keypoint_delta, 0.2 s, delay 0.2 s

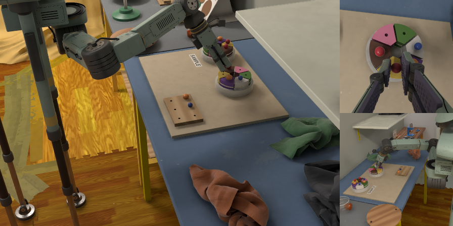R 163 804 1399, 53 84 -12, 19 -25 -95, 17. Base. Camera 911, -2 59 81, 100 3 0

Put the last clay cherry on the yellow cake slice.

R500513500504495484497504517 B500500500
